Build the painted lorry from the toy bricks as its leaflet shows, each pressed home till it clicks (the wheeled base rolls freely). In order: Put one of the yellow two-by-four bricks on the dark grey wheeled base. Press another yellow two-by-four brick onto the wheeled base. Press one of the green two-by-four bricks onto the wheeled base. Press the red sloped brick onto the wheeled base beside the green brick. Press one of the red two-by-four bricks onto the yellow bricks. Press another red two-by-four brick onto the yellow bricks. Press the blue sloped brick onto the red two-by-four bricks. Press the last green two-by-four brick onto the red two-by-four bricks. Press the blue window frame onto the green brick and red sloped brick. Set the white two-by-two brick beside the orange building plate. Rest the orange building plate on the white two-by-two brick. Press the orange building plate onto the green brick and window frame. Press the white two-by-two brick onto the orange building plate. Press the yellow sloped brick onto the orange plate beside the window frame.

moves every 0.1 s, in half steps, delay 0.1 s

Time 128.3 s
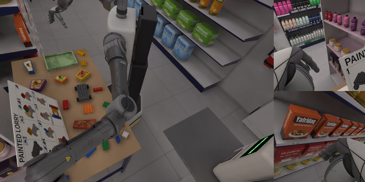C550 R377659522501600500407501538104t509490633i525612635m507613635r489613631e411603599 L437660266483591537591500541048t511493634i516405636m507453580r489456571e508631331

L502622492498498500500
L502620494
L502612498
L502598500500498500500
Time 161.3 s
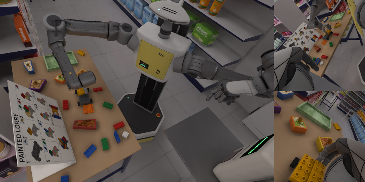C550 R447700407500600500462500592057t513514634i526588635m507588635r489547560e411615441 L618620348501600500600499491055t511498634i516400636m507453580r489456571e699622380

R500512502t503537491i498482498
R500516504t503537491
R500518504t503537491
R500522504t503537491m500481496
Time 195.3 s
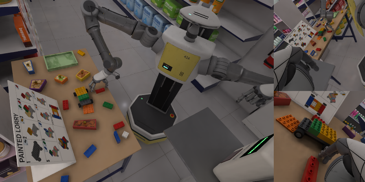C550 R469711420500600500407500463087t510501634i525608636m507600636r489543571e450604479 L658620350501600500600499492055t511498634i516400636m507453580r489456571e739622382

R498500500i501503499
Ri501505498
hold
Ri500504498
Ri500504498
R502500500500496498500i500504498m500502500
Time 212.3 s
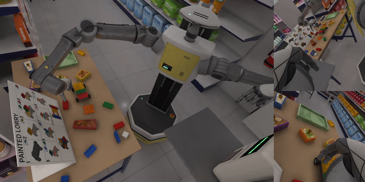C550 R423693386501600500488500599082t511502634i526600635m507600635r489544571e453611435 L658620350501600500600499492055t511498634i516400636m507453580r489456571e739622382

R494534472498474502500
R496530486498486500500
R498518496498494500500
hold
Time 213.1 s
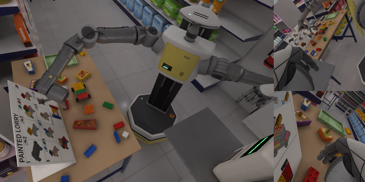C550 R421700379500600500467500594082t511502634i526600635m507600635r489544571e455615429 L658620350501600500600499492055t511498634i516400636m507453580r489456571e739622382

R500540502t501505500i500495500
R500536502t501505500i500495500m500495500
R500524504t501505500i500495500m500495500
R500514504t501505500i500495500m500495500
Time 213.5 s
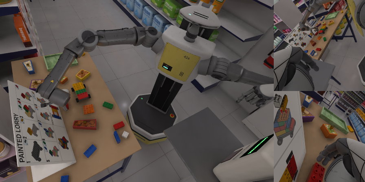C550 R421708379500600500467500594071t511507634i526594635m506595635r489544571e455620427 L658620350501600500600499492055t511498634i516400636m507453580r489456571e739622382

Rt501505500i500495500m500495500
Rt501505500i500495500m500495500
Rt500500501i500499500m500495500
Rt500506500i500497500m500498500
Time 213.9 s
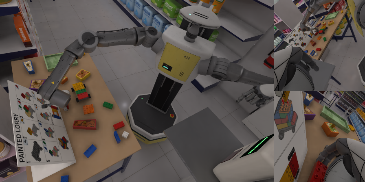C550 R421710379500600500467500594061t512511634i526589635m506589635r489544571e455621427 L658620350501600500600499492055t511498634i516400636m507453580r489456571e739622382

Rt501521497i499491499m500492498r500500498
Rt503535493i499484498m500486496r500500497
R500496502t503537492i499482498m500483496r500500497
R502484502t503537491i498480497m500481495r500500497
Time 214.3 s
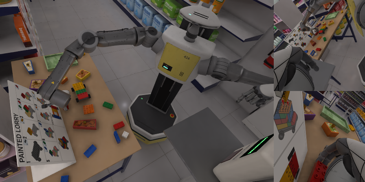C550 R421710379500600500467500594058t513514634i526588635m507588635r489544569e455621427 L658620350501600500600499492055t511498634i516400636m507453580r489456571e739622382

R502466506500494500500t503537491r500500497
R504446516500478500500t503537491i498480497r500500497
R508434526500462500500t503537491r500501497
R510440530500454500500t503537491r500501497
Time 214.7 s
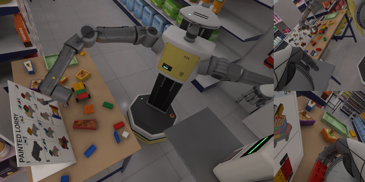C550 R422702381499600500456500590057t513514634i526588635m507588635r489544565e454615431 L658620350501600500600499492055t511498634i516400636m507453580r489456571e739622382

R510456532502450500500t503537491r500501497e493444554
R510470532502450500500t503537491r500501497
R510474532500450498500t503537491
R509478534500450498500t503537491r500501499
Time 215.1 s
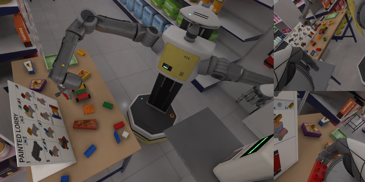C550 R424693388499600500425499566057t513514634i526588635m507588635r489545561e452602444 L658620350501600500600499492055t511498634i516400636m507453580r489456571e739622382

R507482534500450500500t503537491r500501499
R509484534500450500500t503537491
R509486534500448500500t503537491
R511490536500448498500t503537491
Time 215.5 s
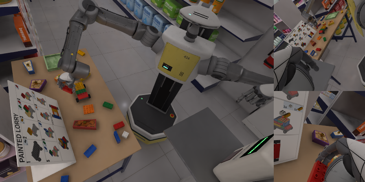C550 R426689395499600500405499532057t513514634i526588635m507588635r489546560e451597461 L658620350501600500600499492055t511498634i516400636m507453580r489456571e739622382

R511492538500450498500t503537491
R511494540498450500500t503537491
R513496542498450500500t503537491
R515498544500450500500t503537491
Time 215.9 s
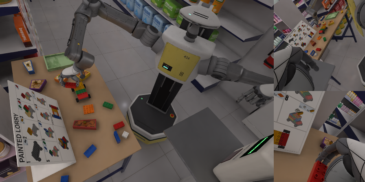C550 R428688403500600499400500493057t513514634i526588635m507588635r489546560e452595480 L658620350501600500600499492055t511498634i516400636m507453580r489456571e739622382

R515502544500450498500t503537491
R515508540498454498500t503537491
R515514536498460498500t503537491
R510520528500472498500t503537491
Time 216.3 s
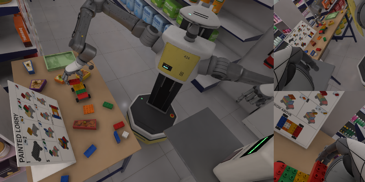C550 R432689412500600500410500457057t513514634i526588635m507588635r489546560e456597498 L658620350501600500600499492055t511498634i516400636m507453580r489456571e739622382

R506522516500486498500t503537491
R502514506498494500500t504537491
Rt504537491
Rt504537491
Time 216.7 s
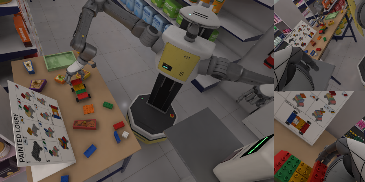C550 R433693414500600499415500448057t513514634i526588635m507588635r489546560e458598503 L657620350501600500600499492055t511498634i516400636m507453580r489456571e739622382

Rt504537491m499481496
R502498502t504537491
R504500504500502500500t504537491
R506504504500504500500t504537491
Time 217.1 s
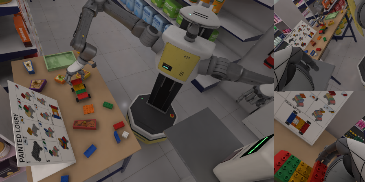C550 R433693415500600499415500448057t513514634i526588635m507588635r489546560e458598504 L658620350501600500600499492055t511498634i516400636m507453580r489456571e739622382

R504508504t504537491
R502512502t504537491
R500512502t504537491
R500510502t504537491
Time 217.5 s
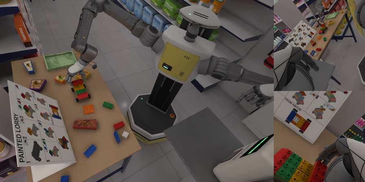C550 R434695415500600499414500449057t513514634i526588635m507588635r489546560e458598503 L658620350501600500600499492055t511498634i516400636m507453580r489456571e739622382

R502508502t504537491
R502508502t504537491
R500508502t504537491
R500514502t504537491
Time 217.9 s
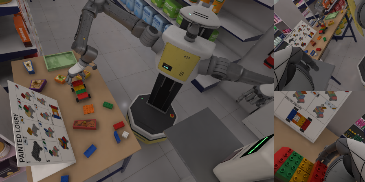C550 R434697415500600499414500449057t513514634i526588635m507588635r489546560e457598502 L658620350501600500600499492055t511498634i516400636m507453580r489456571e739622382

R500522502t504537491
R500528502t504537491
R500530504t503537491i498481497
R498530506t503538491e494500482
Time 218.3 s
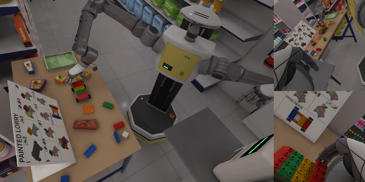C550 R434698414500600499414499449057t513514634i526587635m507587635r489546560e456599500 L658620350500600500600500492055t511498634i516400636m507453580r489456571e739622382

R498530506t503537491
Rt503538491
Rt503538491
Rt503538491
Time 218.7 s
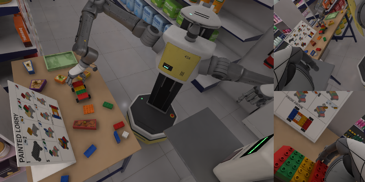C550 R434699414499600498414499449057t513513634i526587635m507587635r489546560e456598499 L658620350500600500600500492055t511498634i516400636m507453580r489456571e739622382

Rt503538491
R498520508t501522497i499490499m500490498
R498508508t500502500i500499500m500499500
R500500506t500499500i500501500m500500501
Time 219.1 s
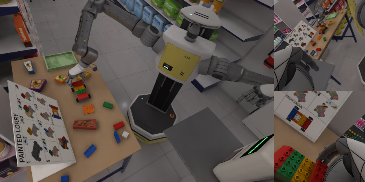C550 R434699415500600499414499449058t512513634i526587635m507587634r489546560e456598499 L658620350500600500600500492055t511498634i516400636m507453580r489456571e739622382

Rm500500501
Rt500499500m500500499
Ri500501500m500501499
Rt499496499i500504500m500504499
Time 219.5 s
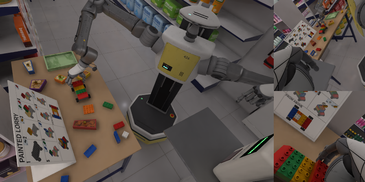C550 R434699415500600499414500449062t512511634i526589635m507589635r489546560e457598500 L657620350501600500600499492055t511498634i516400636m507453580r489456571e739622382

Rt499493500i500509500m500508500r500498505
Rt499492500i500511500m500510501
Ri500507501r500499507
Ri500502500r500499506
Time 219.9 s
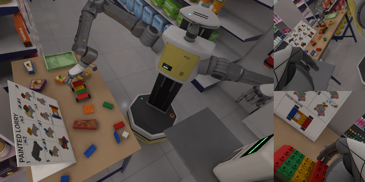C550 R434699415500600499414500449079t511503633i526599635m507599635r489544565e457598500 L658620350501600500600499492055t511498634i516400636m507453580r489456571e739622382

Rm499500500r500499505
R502486500r500499503
R504470496r500500502
R516460478
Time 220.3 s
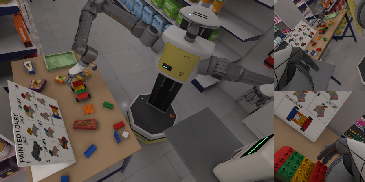C550 R434697415500600499414500449081t511502633i526599635m506600635r489543570e457598501 L657620350501600500600499492055t511498634i516400636m507453580r489456571e739622382

R531456454
R549468431
R565488415e476484400
R577504411
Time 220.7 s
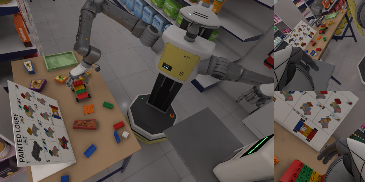C550 R442690403500600499414500449081t511502633i526599635m506600635r489544571e455596495 L658620350501600500600499492055t511498634i516400636m507453580r489456571e739622382

R583512415
R589516425
R593516429
R595514431500500500500e510506366
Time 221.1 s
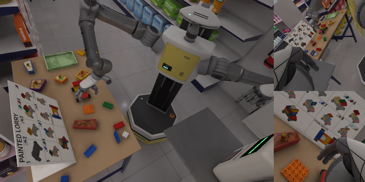C550 R460692384500600499414500450081t511502633i526599635m506600635r489544571e451595468 L658620350501600500600499492055t511498634i516400636m507453580r489456571e739622382

R597514433
R599510432500500500500
R599508436
R597506437
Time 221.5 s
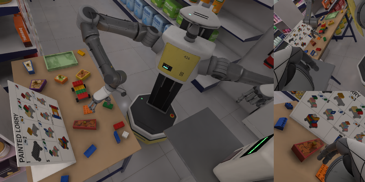C550 R482695369500600500413500450081t511502633i526599635m506600635r489544571e455597440 L658620350501600500600499492055t511498634i516400636m507453580r489456571e739622382

R597504435e554510385
R591504437e558510395
R581508443e553520413
R555514461
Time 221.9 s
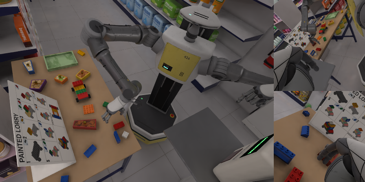C550 R503697354500600500413500450081t511502633i526599635m506600635r489544571e466600415 L658620350501600500600499492055t511498634i516400636m507453580r489456571e739622382

R530520482
R510514494
R502506500
hold
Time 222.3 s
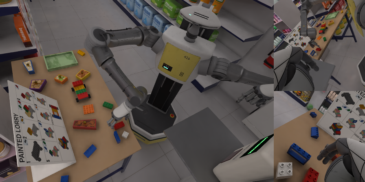C550 R509700350500600500413500450081t511502633i526599635m506600635r489544571e472604406 L658620350501600500600499492055t511498634i516400636m507453580r489456571e739622382

hold
hold
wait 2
R496498504
hold
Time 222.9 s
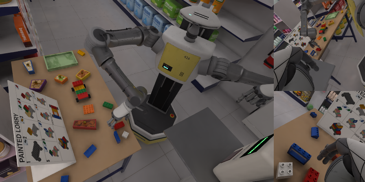C550 R509700350500600500414500450081t511502633i526599635m506600635r489544571e472604406 L658620350500600500600500492055t511498634i516400636m507453580r489456571e739622382

hold
R500516502t500503500i500498500
R502534502502502500500t501506500i500494500m501496500
R502540502t501507500i500494500m501495500
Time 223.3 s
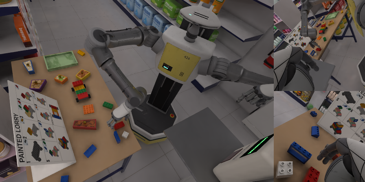C550 R509703350500600500413500450079t511503633i526598635m506600635r489544571e471605405 L658620350500600500600499492055t511498634i516400636m507453580r489456571e739622382

R500536504t501506500i500494500m500495500
R498524504t501506500i500494500m500495500
R500514502t501505500i500494500m500495500
R500506502t501505500i500495500m500495500
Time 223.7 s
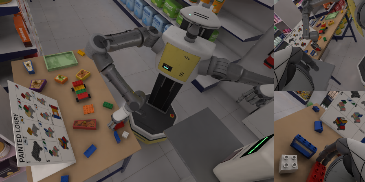C550 R509710350500600501413500451064t512511633i526590635m507593635r489544571e472610403 L658620350501600500600499492055t511498634i516400636m507453580r489456571e739622382

Rt500500501i500499500m500495500
Rm500495500
Rt500507500i499496500m500498499
Rt502523497i499490499m500492498r500500497
Rt503536493i499484498m499486497
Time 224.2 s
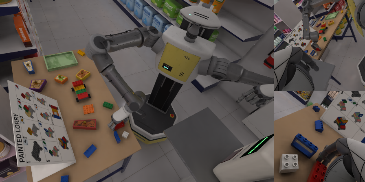C550 R509710350500600501413500451061t512511634i526588635m507588635r489544571e472611403 L658620350500600500600500492055t511498634i516400636m507453580r489456571e739622382

R500496504t503537491i499482497m499483496r500500497
R496480506t503537491i498480497m499482496r500500497
R486462512t503537491r500500497
R461450535t503537491r500500497
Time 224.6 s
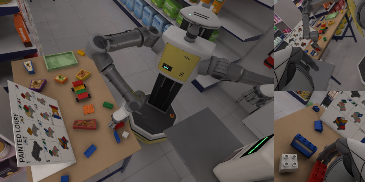C550 R509709350500600501413500450057t513515634i526588635m507588635r489544568e472610404 L658620350501600500600499492055t511498634i516400636m507453580r489456571e739622382

R433446557t503537491r500501497
R417456571t503537491r500501497
R411470577t503537491r500501497
R407476575t503537491r500501497e454470615
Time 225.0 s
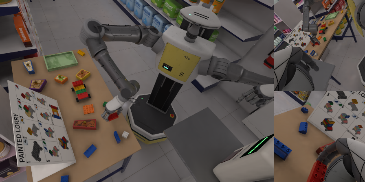C550 R496698361500600500413500450057t513515634i525588635m507588635r489545563e462601420 L658620350500600500600500492055t511498634i516400636m507453580r489456571e739622382

R407476575t503537491e462472623
R407476575t503537491r500501499e470478628
R405476577t502537491r500501499e478484634
R405476575t502537491e488488634
